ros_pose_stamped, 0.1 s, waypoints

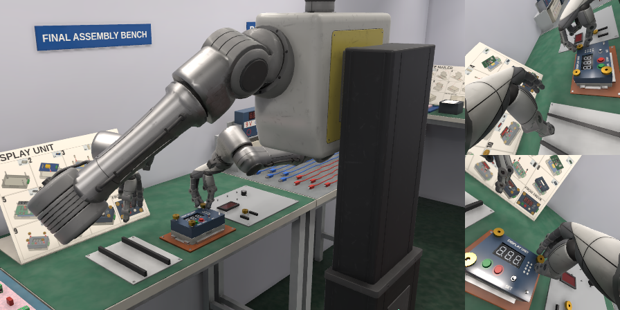R 452 -40 876, 0 0 -100, 100 0 0, 20, tips 16 32 134, 25 68 135, 6 69 135, -11 46 61. L 506 180 909, 0 0 -100, -64 77 0, 84, tips 11 -1 133, 26 -101 135, 7 -101 135, -11 -43 71. Base. Camera -497 898 1418, 64 -72 -28, -75 -66 0
right_pose: {position: {x: 0.4517, y: -0.0396, z: 0.8756}, orientation: {x: -0.707, y: -0.707, z: 0.000, w: 0.003}}
right_gripper: {position: 0.0204}
right_thumb: {thumb_x: 0.0156, thumb_y: 0.0322, thumb_z: 0.1341}
right_index: {index_x: 0.0250, index_y: 0.0684, index_z: 0.1355}
right_middle: {middle_x: 0.0065, middle_y: 0.0693, middle_z: 0.1354}
right_ring: {ring_x: -0.0108, ring_y: 0.0456, ring_z: 0.0607}
left_pose: {position: {x: 0.5060, y: 0.1796, z: 0.9088}, orientation: {x: -0.341, y: 0.940, z: 0.000, w: 0.002}}
left_gripper: {position: 0.0836}
left_thumb: {thumb_x: 0.0105, thumb_y: -0.0011, thumb_z: 0.1334}
left_index: {index_x: 0.0261, index_y: -0.1009, index_z: 0.1352}
left_middle: {middle_x: 0.0073, middle_y: -0.1009, middle_z: 0.1353}
left_ring: {ring_x: -0.0107, ring_y: -0.0433, ring_z: 0.0714}
base: {forward: 0.0000, left: 0.0000, turn_left: 0.000}

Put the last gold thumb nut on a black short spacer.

right_pose: {position: {x: 0.4517, y: -0.0396, z: 0.8816}, orientation: {x: -0.707, y: -0.707, z: -0.001, w: -0.002}}
right_gripper: {position: 0.0246}
right_thumb: {thumb_x: 0.0155, thumb_y: 0.0301, thumb_z: 0.1341}
right_index: {index_x: 0.0253, index_y: 0.0705, index_z: 0.1354}
right_middle: {middle_x: 0.0065, middle_y: 0.0712, middle_z: 0.1354}
right_ring: {ring_x: -0.0108, ring_y: 0.0450, ring_z: 0.0680}
left_pose: {position: {x: 0.5064, y: 0.1791, z: 0.9090}, orientation: {x: -0.341, y: 0.940, z: 0.001, w: 0.002}}
left_gripper: {position: 0.0846}
left_thumb: {thumb_x: 0.0109, thumb_y: -0.0003, thumb_z: 0.1335}
left_index: {index_x: 0.0260, index_y: -0.1006, index_z: 0.1352}
left_middle: {middle_x: 0.0073, middle_y: -0.1011, middle_z: 0.1353}
left_ring: {ring_x: -0.0107, ring_y: -0.0433, ring_z: 0.0715}
base: {forward: -0.0003, left: 0.0002, turn_left: 0.000}
